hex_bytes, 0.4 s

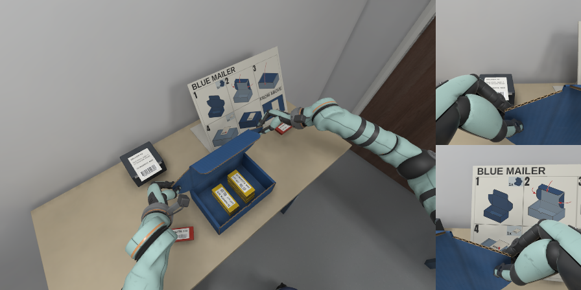R 132 521 445, -67 70 -27, -37 0 93, 0, tips 12 31 105, 18 41 105, 3 44 106. L -120 522 247, 43 69 58, 81 -1 -59, 0, tips 12 -31 104, 18 -42 105, 3 -44 106. Base. Camera 695, -1 80 60, 100 1 0

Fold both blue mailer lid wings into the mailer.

81D6FC82547F813B59FFF81586A7B17FE7BD7D48067B97DE815904821B818024A7FFF82270D76D7EF8947AA80886B7C2800800800
